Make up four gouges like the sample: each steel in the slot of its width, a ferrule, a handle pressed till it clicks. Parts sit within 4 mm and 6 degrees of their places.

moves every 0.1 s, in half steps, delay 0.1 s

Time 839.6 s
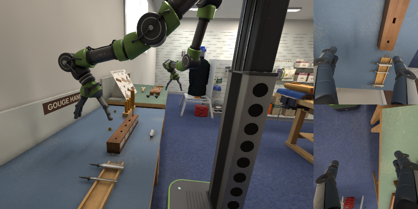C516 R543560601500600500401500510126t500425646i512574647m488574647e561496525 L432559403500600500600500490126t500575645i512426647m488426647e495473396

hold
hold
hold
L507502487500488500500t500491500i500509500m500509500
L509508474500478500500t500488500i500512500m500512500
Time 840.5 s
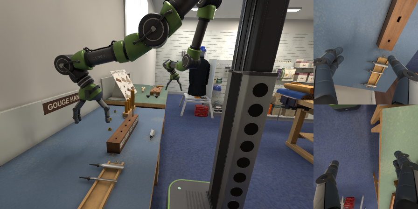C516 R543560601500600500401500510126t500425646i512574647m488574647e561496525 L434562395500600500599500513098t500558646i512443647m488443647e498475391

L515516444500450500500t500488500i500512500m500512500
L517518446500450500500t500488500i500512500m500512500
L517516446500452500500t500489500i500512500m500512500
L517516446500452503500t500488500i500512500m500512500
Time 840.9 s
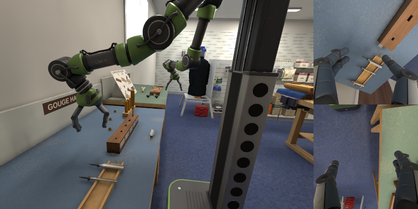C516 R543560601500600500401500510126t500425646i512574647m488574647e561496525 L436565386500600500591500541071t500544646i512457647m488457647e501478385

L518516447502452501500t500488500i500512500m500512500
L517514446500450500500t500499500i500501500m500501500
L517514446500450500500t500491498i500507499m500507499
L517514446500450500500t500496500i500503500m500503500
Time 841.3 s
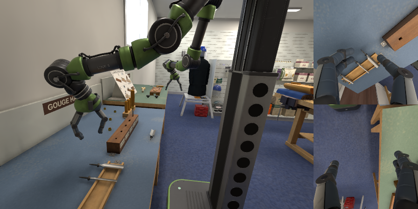C516 R543560601500600500401500510126t500425646i512574647m488574647e561496525 L439568378500600500576500565055t500536646i512465647m488465647e505481380

L517514446500450503500t500490498i500508499m500508499
L518514447502452501500t500480494i500517496m500517496
L518514447502452501500t500496500i500503500m500503500
L518514447500452500500t500505502i500497501m500497501
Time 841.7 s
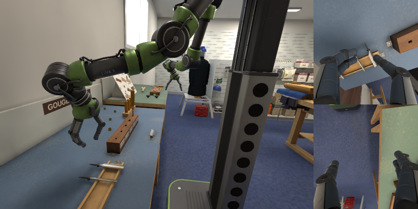C516 R543560601500600500401500510126t500425646i512574647m488574647e561496525 L441570369499600501555500583025t500520642i512478644m488478644e510484375

L518514447500450500500
L517514448499450502500
L518512451500452503500
L518512454500456503500
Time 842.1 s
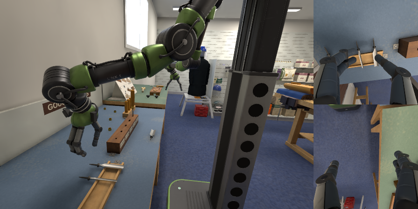C516 R543560601500600500401500510126t500425646i512574647m488574647e561496525 L444573360499600500529500596043t500530646i512470646m488470646e515486372

L515508462502464501500
L514506470500472500500
L510504480500482500500
hold
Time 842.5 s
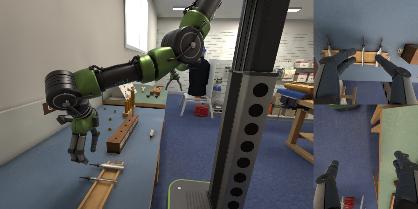C516 R543560601500600500401500510126t500425646i512574647m488574647e561496525 L446574355498600500512500599043t500531646i512470646m488470646e519488370

hold
L501498498
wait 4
L503498500
hold
hold
R503500500 L503500500
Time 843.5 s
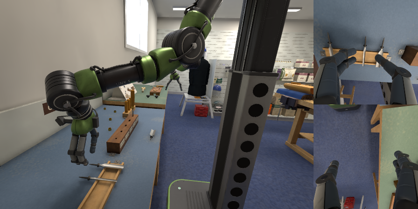C516 R543560601500600500401500510126t500425646i512574647m488574647e561496525 L446574354498600500510500599043t500531646i512470646m488470646e519488370

R503510500e499510502 L503510500e500510500
R503526500e499526502 L503526500e500526500
R501544498e499542502 L503544500e497542500
R500556500e499552502 L502556501e496548499
R500558500e499554502 L500558500e496552499
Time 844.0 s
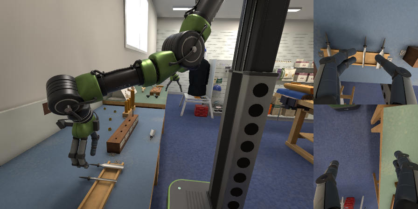C516 R543565601500600500401500510126t500425646i512574647m488574647e561502525 L446579354498600500510500599043t500531646i512470646m488470646e519493370

R500550500e499556502 L500550500e500556500
R503532500e500542500 L501532498e502542501
hold
hold
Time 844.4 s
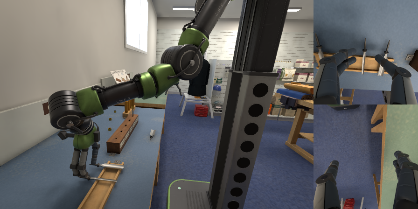C516 R543573601500600500401500510126t500425646i512574647m488574647e561509525 L446587354498600500510500599043t500531646i512470646m488470646e519501370

hold
hold
R501500498
hold
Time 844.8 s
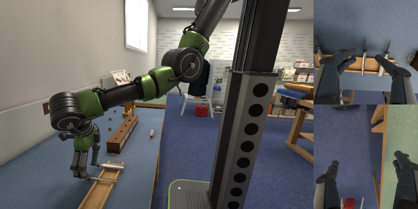C516 R543573601500600500401500510126t500425646i512574647m488574647e561509525 L446587354498600500510500599043t500531646i512470646m488470646e519501370

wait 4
L500516500t500495500i500505500m500505500
L500534500
L500544500t500495500
L500544500t500495500i500505500m500505500
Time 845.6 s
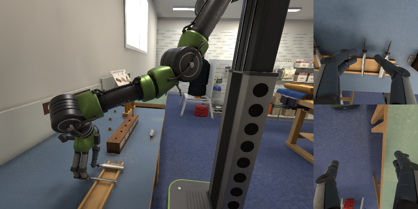C516 R543573601500600500401500510126t500425646i512574647m488574647e561509525 L446590354498600500510500599036t500527646i512474646m488474646e516499369

L503530500499500502500t500495500i500505500m500505500
Lt500495500
L503504500t500495500i500505500m500505500
Lt500495500i500505500m500505500
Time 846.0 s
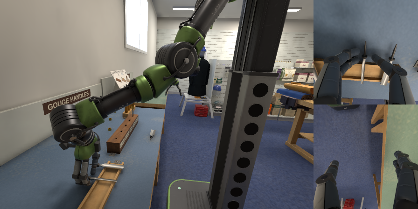C516 R543573601500600500401500510126t500425646i512574647m488574647e561509525 L446595354498600500510500599026t500521646i512479646m488479646e514498368

Lt500495500
Lt500495500i500505500m500505500
Lt500495500i500505500m500505500
Lt500495500i500505500m500505500
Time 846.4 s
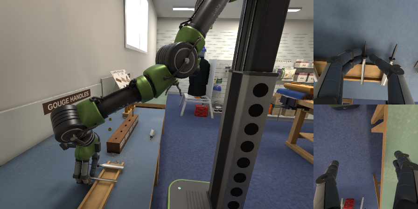C516 R543573601500600500401500510126t500425646i512574647m488574647e561509525 L446595354497600500510500599015t500515646i512484646m488484646e514498368

Lt500495500i500505500m500505500
Lt500495500i500505500m500505500
Lt500500499i500502500m500501500
Lt500496498i500502499m500503499
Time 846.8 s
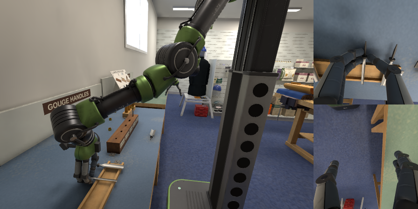C516 R543573601500600500401500510126t500425646i512574647m488574647e561509525 L446595354497600500510500599007t500512646i512488647m488488647e514498368

Lt500492496i500505497m500505497
Lt500489496i500507497m500507497
hold
Lt500491496m500507497
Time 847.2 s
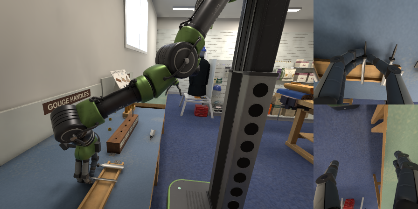C516 R543573601500600500401500510126t500425646i512574647m488574647e561509525 L446595354498600500510500599005t500510645i512488646m488488646e514498368

R494502484500500503500t500508500i500492500m500492500 L499486502503500502500
R481508457503498507500t500512500i500488500m500488500 L495466504508500506500
R464514423505496511500t500511500i500489500m500489500 L484446516513500512500
R452518395507496515500t500510499i500490499m500490499 L469434537522502521500
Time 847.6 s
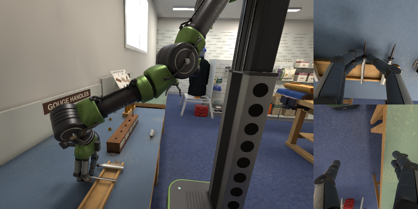C516 R541574598498600500400498510113t500434646i512564647m488564647e563510520 L445592355496600502510498599005t500510645i512488646m488488646e517499369

R445518377507496517500t500511500i500489500m500489500 L454432558527502531500
R444520369506496519500t500511500i500489500m500489500 L446434572528502537500
R443520366504496518500t500512500i500488500m500488500 L448440576524500542500
R443522366503498517500t500511499i500489498m500489498 L459444574520500544500
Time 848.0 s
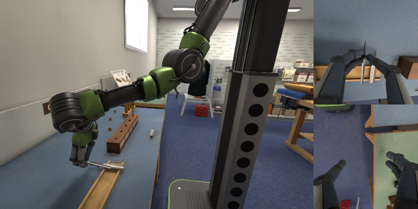C516 R532577578489599505401489507089t500446646i512552647m488552647e570513504 L437582364479597516512486598005t500510645i512488647m488488646e522503372

R446524366501498516500t500511494i500489493m500489493 L470450570516500546500
R449526365498500513500t500512489i500488488m500488488 L479456564512498548500
R452528365496500512500t500513485i500488486m500488486 L487460560512498548500
R455528364495500511500t500511489i500489490m500489490 L492464556510496549500
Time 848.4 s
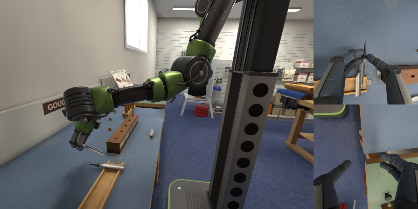C516 R522581556482598506402481506058t500461639i512537638m488537638e579513494 L431574376455586524516482597005t500510645i512488647m488488646e532508378

R457528364494502508500t500502499i500501500m500501500 L496466554510496549500
R458526362494502508500t500501499i500499499m500499499 L499468553507496549500t500493498i500508497m500508497
R460522360493502507500t500502498i500498498m500498498 L506470551507494549500
R460518360491502506500t500502497i500497497m500497497 L512470548504494550500
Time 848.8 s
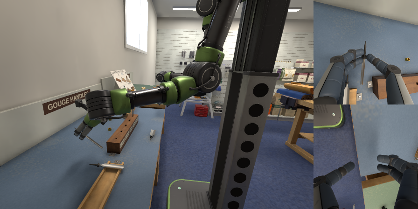C516 R515585533477597504403477507047t500467632i512532633m488532633e586512493 L429568385433570526519482596005t500510645i512488647m488488646e543511383

R461516359491502506500t500502498i500498498m500498498 L519470546504492550500
R462512357490502503500t500501499 L527468541502492548500
R465510357490504500500t500504498i500498499m500498499 L538468540501490547500
R465508357490504497500t500502500i500498500m500498500 L550468540500490549500
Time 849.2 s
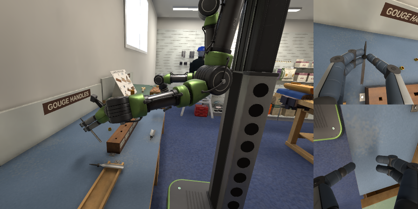C516 R508588510475597501404475509042t500470629i512529630m488529630e588512497 L432562392416548524520486597005t500511645i512488646m488488646e556513388

R468506356491504496500t500502500i500498500m500498500 L566474542498490548500
R469504355492502494500t500499500i500500501m500500501 L583480545498490548500
R471504354491502491500t500500501i500499500m500499500 L596490544496488546500
R475504352494502488500 L605502543496488544500
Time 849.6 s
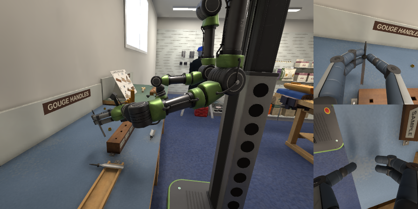C516 R503589487478597498403478512039t500472629i512527631m488527631e580513500 L442558399405524518517491598005t500511645i512488646m488488646e572513392

R477504350496502485500 L593512535494486540500
R479504350496500482500 L571518524494488533500
R481506354498500479500t500500499 L545518513494490523500
R484508361500498476500 L521512505495494514500
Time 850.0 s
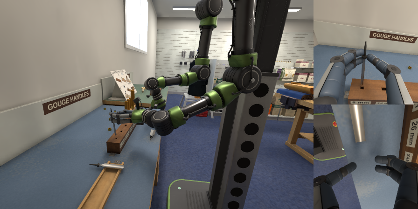C516 R499590462486599497402486514038t500472630i512527630m488527630e566513496 L456559405401504511510498599005t500511645i512488646m488488646e582511392

R487512380503498475500 L509504501498498506500
R492516408506498475500
R496514440505498479500 L502498501
R499508470
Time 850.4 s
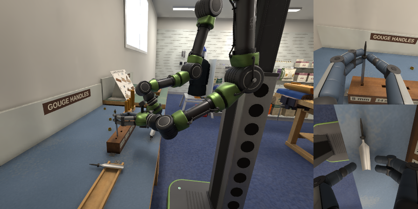C516 R497593444500600499401500513038t500472629i512527630m488527630e550510486 L458560405400500509509499600005t500511645i512488646m488488646e582511392

hold
R501500498
hold
hold
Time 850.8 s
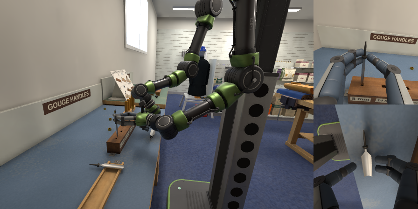C516 R497593441504600500401504512038t500472629i512527630m488527630e548509484 L458560405400500509509499600005t500511645i512488646m488488646e582511392

hold
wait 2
R503498502
hold
hold
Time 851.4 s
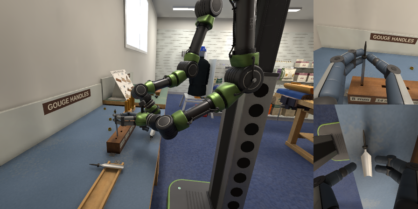C516 R497593441504600500401504512038t500472629i512527630m488527630e548509484 L458560405400500509509499600005t500511645i512488646m488488646e582511392

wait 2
L502500501499500502500
L500502503499498504500
L498502503
L498502503499498504500
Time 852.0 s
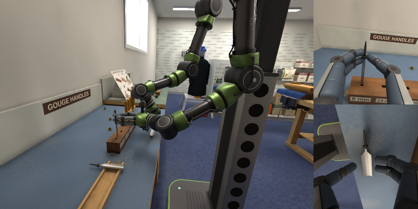C516 R497593441504600500401504512038t500472629i512527630m488527630e548509485 L458560405400499508508499600005t500511645i512488646m488488646e581511392

L499502502499498504500
L502502501
L502504501
L502508501
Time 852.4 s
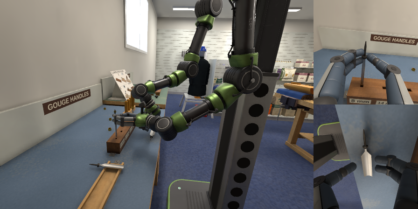C516 R497593441504600500401504512038t500472629i512527630m488527630e548509485 L457561405400497507507500600005t500511645i512488646m488488646e581511392

L502510501
L502512501
L502512501
L502512501
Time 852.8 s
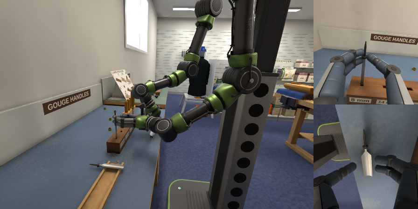C516 R497593441504600500401504512038t500472629i512527630m488527630e548509485 L457563405400497507507500600005t500511645i512488646m488488646e579512391

L502512501
L503512500
L503514500
L503514500
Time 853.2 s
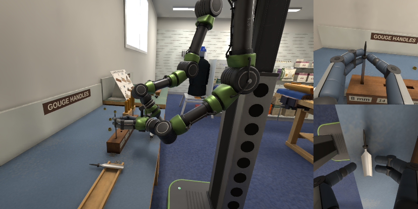C516 R497593441504600500401504512038t500472629i512527630m488527630e548509485 L457565405400497507507500600005t500511645i512488646m488488646e578512391

L502512501
L502512501
L502512501
L502514501
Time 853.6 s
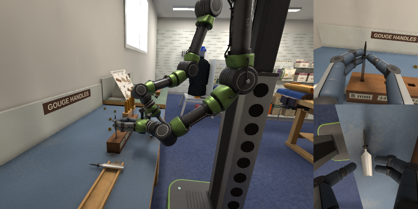C516 R497593441504600500401504512038t500472629i512527630m488527630e548509485 L457567405400497507507500600005t500511645i512488646m488488646e576512391

L502514501
L502512501
L502512501
L502512501
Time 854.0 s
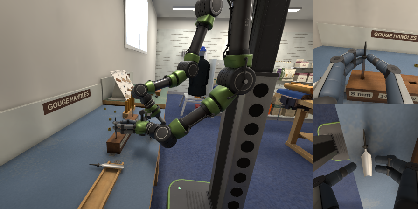C516 R497593441504600500401504512038t500472629i512527630m488527630e548509485 L457570405400497507507500600005t500511645i512488646m488488646e574513391

L502512501
L502512501
L502512501
L502512501
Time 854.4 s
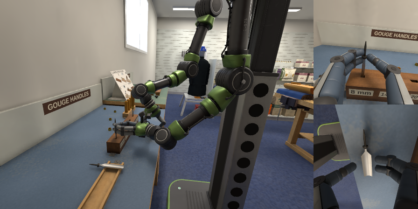C516 R497593441504600500401504512038t500472629i512527630m488527630e548509485 L457572405400497507507500600005t500511645i512488646m488488646e572513391

L502508501
hold
hold
hold
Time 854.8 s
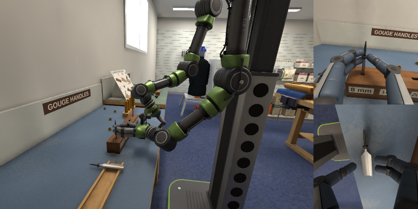C516 R497593441504600500401504512038t500472629i512527630m488527630e548509485 L457574405400497507507500600005t500511645i512488646m488488646e571513390

hold
hold
hold
L503498502
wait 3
R502516504 Lt500494498i500506498m500506498
R502532504498500499500 Lt500498499i500502499m500502499
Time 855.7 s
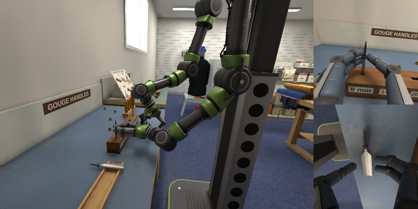C516 R497594441504600500401504512038t500472629i512527630m488527630e548509484 L457574405400497507507500600005t500511645i512488646m488488646e571513390

R502544504 Lt500501500i500499500m500499500
R500542503 L504498501t500502500i500498500m500498500
R502528501 L517498500t500503500i500497500m500497500
R502514501 L533498499t500504500i500496500m500496500
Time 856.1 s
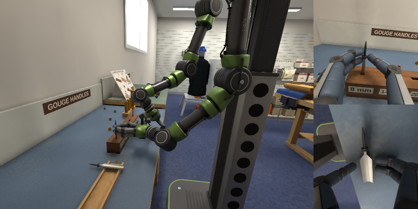C516 R497601442505600499401505512038t500472629i512527630m488527630e544507483 L458574405400497507507500600011t500513646i512486647m488485647e571513390

L541500497t500508500i500494500m500494500
L540500499t500506500m500496500
Ri500501501m500501501 L527500500i500497500
hold
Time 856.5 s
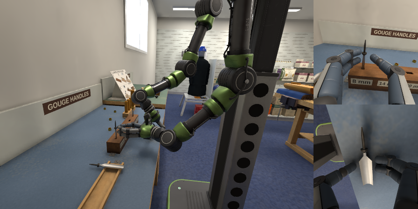C516 R497601442504600499401504512038t500472629i512526630m488526630e544507483 L464574405400497507507500600022t500520646i512481647m488481647e576512391

hold
hold
hold
hold
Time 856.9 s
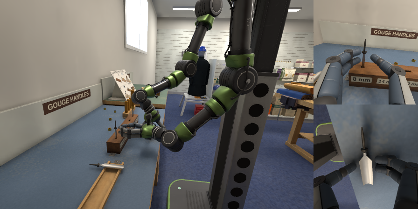C516 R497601442504600499401504512037t500472629i512526630m488526630e544508483 L464574405400497507507500600022t500520646i512481647m488481647e576512391

Rt500504501i500496501m500497501
Rm500496500
Rt500505500i500495500m500495500
Rt500505500i500495500m500495500
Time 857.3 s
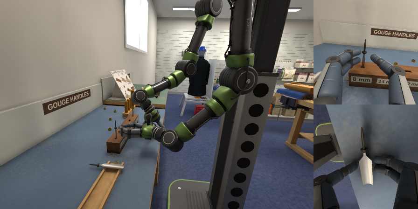C516 R497601442504600499401504512031t500475630i512523631m488523630e544508483 L464574405400497507507500600022t500520646i512481647m488481647e577512391

Rt500505500i500495500m500495500
Rt500505500i500495500m500495500
Rt500505500i500495500m500495500
Rt500502499i500499500m500499500
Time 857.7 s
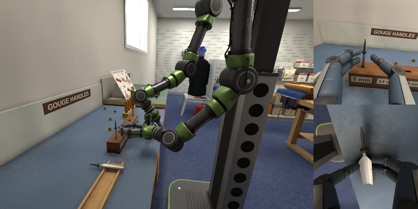C516 R498601442505600499401505512023t500479630i512519631m488519631e544507483 L464574405400497507507500600022t500520646i512481647m488481647e577512391

Rt500505497i500498498m500498498
Rt500508495i500496497m500496497
R500502500
Ri500495498m500495498
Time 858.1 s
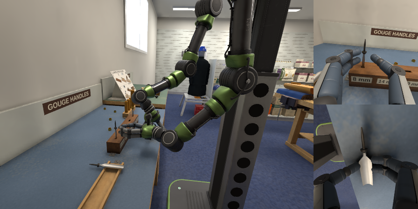C516 R497601442504600499401505512021t500480628i512519630m488519629e544507483 L464574405400497507507500600022t500520646i512481647m488481647e576512391

Rt500507497
R502500501
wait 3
R500486500497504505500 L472492497500502493500t500508500i500492500m500492500
R499472502491508509500 L444484496502504484500t500511500i500489500m500489500
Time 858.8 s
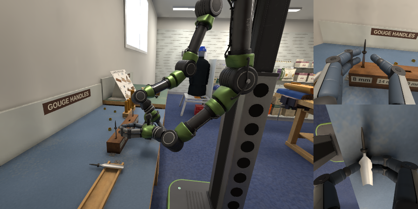C516 R497601442504600499401504512021t500481628i512519630m488519630e545508483 L464574405400498508508500600024t500521646i512480647m488480647e576512391

R493464503482516514500 L414470497504508471500
R488466503475522521500 L406462501504512461500
R484470506471526526500 L414456500503512455500
R479470505472526529500 L431456493502510452500
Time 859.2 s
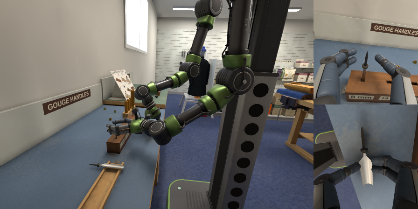C516 R495596442493599487403496523021t500481628i512519630m488519630e555511490 L449569405402516514513496599043t500531646i512470647m488470647e572513391

R477470505472526529500 L455462480503508451500
R474470506471526531500 L470466469503506451500
R473470507471528531500 L483474458502504450500
R473468507471528531500 L490482456497504449500
